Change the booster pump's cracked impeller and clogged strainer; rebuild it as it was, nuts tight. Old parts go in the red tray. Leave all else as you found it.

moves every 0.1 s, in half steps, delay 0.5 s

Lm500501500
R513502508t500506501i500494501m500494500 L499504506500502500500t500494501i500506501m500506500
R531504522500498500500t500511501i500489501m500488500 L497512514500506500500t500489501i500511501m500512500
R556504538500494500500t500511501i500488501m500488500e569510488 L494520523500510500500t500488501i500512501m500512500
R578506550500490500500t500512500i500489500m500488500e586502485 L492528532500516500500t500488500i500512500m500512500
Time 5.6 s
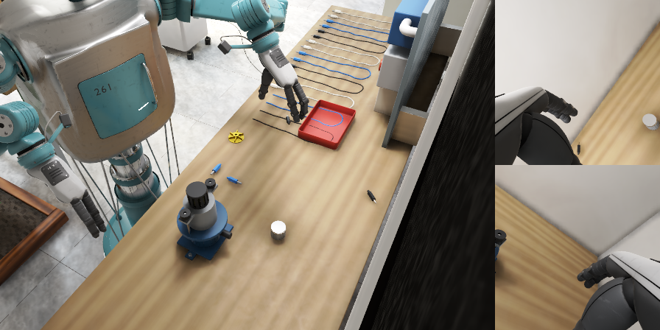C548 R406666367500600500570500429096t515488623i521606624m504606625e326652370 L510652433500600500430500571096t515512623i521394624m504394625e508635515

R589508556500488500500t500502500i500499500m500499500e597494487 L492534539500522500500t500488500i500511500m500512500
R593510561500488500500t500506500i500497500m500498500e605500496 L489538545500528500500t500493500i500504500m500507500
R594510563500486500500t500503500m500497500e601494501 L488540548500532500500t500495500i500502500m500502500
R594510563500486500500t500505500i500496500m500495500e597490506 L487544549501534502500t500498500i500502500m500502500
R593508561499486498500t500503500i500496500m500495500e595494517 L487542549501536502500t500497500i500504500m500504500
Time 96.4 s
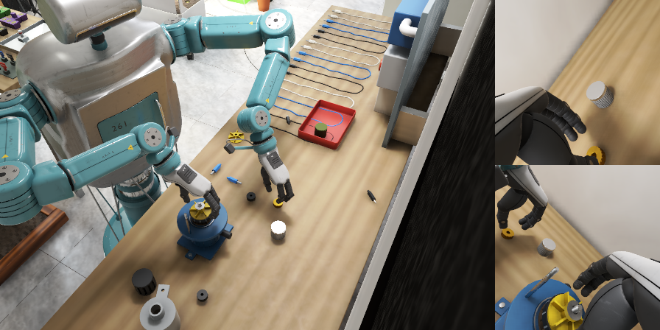C548 R460701396500600500587500451066t515506624i521588626m504588625e381642361 L507717419500600501442499582032t515477624i521430625m504429626e513642503

Rt500501500i500499500m500499500 Lt499502501i500499501m500500501
Rt500508500i500496500m500499500 L500500500
Rt501515499i500493500m500497499 L500500500500500500500
Rt501517498i500491499m500495499 Lt500501500
Rt501517498i499489499m500493499
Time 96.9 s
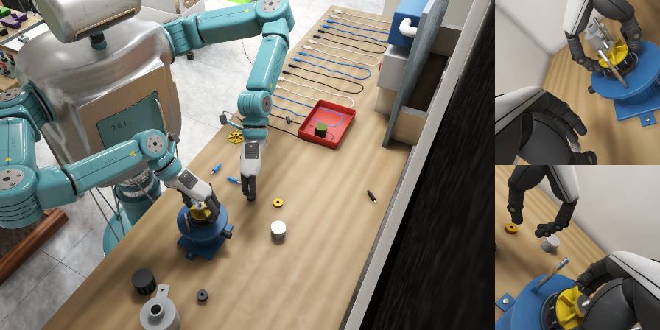C548 R460704396500600500587500451053t515513624i521581625m504581626e382645361 L490705415500600500508500600024t516472624i521433625m504432625e511632504

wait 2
R499482498 Lm500500499
R499464498
R500452500
R500450500t499517497
R500446500
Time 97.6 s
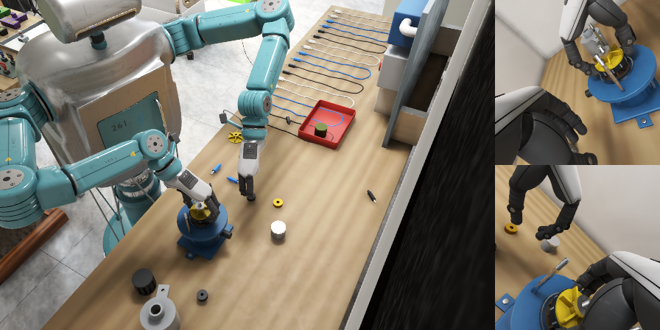C548 R460704396500600500587500451050t516514625i521579626m504579626e382645361 L489705415500600500509500600026t515473624i521432626m504432626e511631504

R498446497500498500500 L496496498500498500500
R488446482500492500500 L481478489500482500500
R476454463500486500500 L462454479500462500500
R460474438500478500500 L446434468500438500500e479474449
R449496421500470500500 L440426463500420500500e472480428
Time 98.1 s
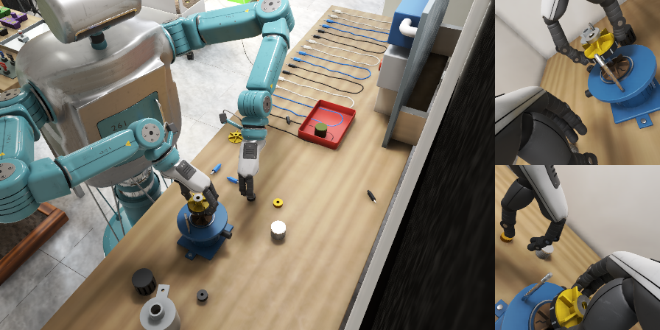C548 R460695395500600500587500451050t516514625i521579626m504579626e381641361 L489705415500600500509500600026t515473624i521432626m504432625e511631504

R442520411500462500500 L435428459500412500500e450460406
R440542408500458500500 L432436458500412500500
R442564411500456500500 L432470461500420500500
R447578415500458500500e427542502 L435512463500430500500
R456574429500464500500e446532505 L450536471500446500500
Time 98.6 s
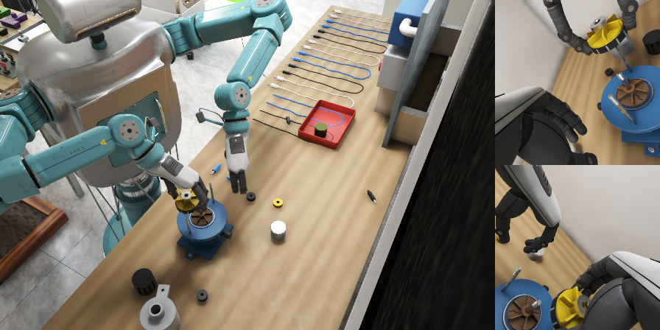C548 R454684386500600500593500463050t515514624i521579626m504580626e370637359 L481695410500600501476499597026t515473624i521432626m504432625e508626498

R466560444498474501500 L466536481500466500500
R477538465498486501500 L483522492500484500500
R490516485 L493508497500494500500
hold
L500500500
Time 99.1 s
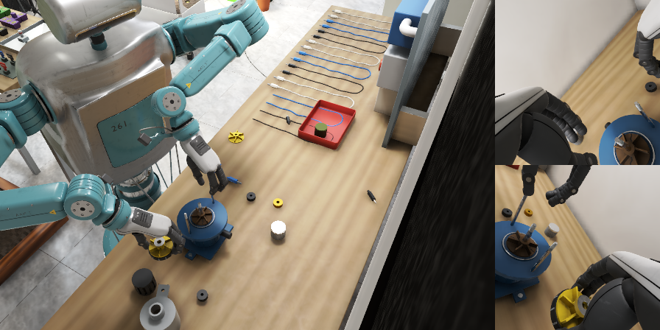C548 R439699363500600501600500498050t515514624i521579626m504580626e344648356 L464687400499600500419499559026t515473624i521432626m504432625e491619472

hold
L501506497500504500500
L496524491499516498500
R500500500499498498500 L493544483499526498500
L491556479500532500500e505528490
R500500500500500500500 L492560484500530500500t500496500i500505500m500503500
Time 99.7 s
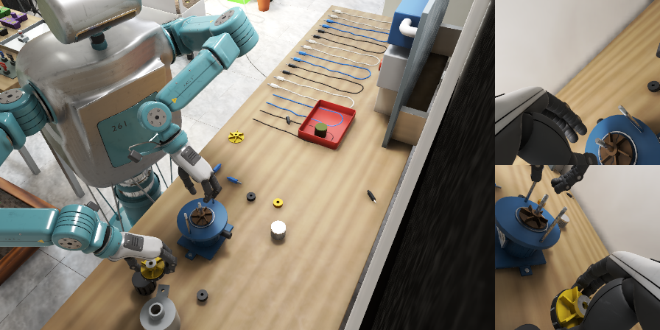C548 R435705357500600500600500507050t515514624i521579626m504580626e340652357 L461691398500600500413499549026t515473624i521432626m504432625e484621463

L496548491t500495500i500506500m500504500
L498536497t500495500i500507500m500504500
Lt500495500i500507500m500505500
L501506502t500496500i500507499m500505500
Lt500501500m500505500
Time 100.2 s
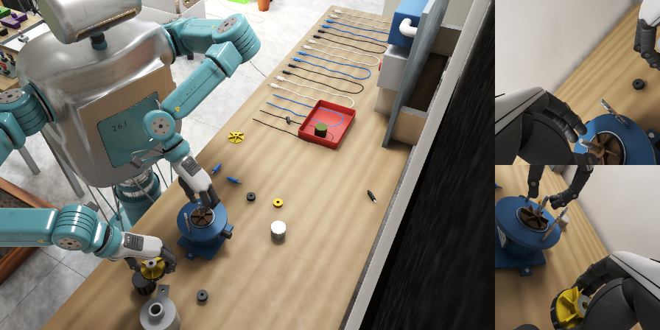C548 R435705357501600500600499508050t515514624i521579626m504580626e340652357 L459699395500600500422500562026t515473624i521432626m504432625e485625462

Li500501499m500505500
Lt500494499i500504499m500501500
Lt501487497i499506498m500501499
Lt501483495i499510497m501503498
hold
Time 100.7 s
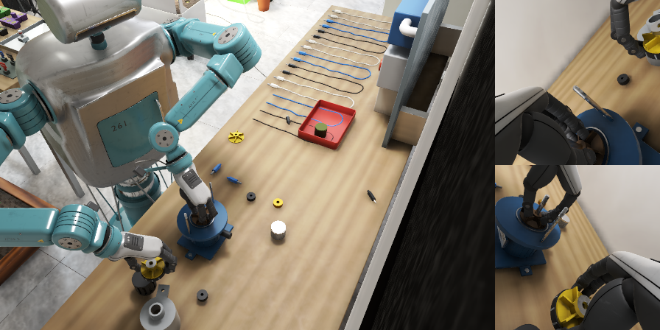C548 R435705357500600500600500508050t515514624i521579626m504580626e340651357 L459707394500600500426500568013t515468625i521441626m504438625e486630461

Lm500505498
hold
hold
L502488499
L500472500
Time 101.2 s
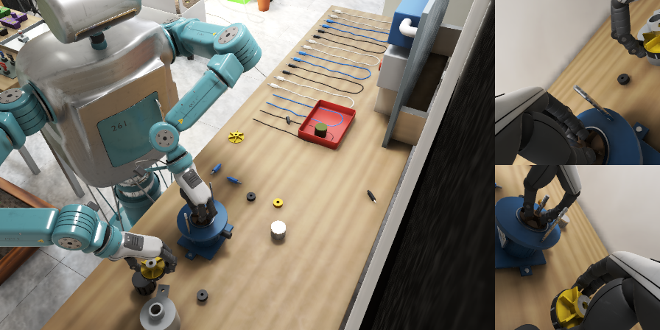C548 R435705357500600500600500508050t515514624i521579626m504580626e340652357 L459707394500600500426500568011t515467625i521442626m504439626e486630461

L500458500
L500454500
L500454500e499472513
L500454500e497468514
L500450500
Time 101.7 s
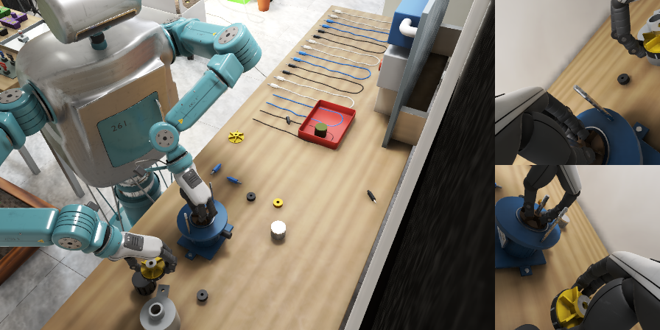C548 R435705357500600500600500508050t515514624i521579626m504580626e340652357 L459706394500600500426500568010t515467624i521442626m504440626e486630461

L500442500500498500500
L512446514
L532454534500498500500
L554472560500496500500
L572492582500496500500e557488584
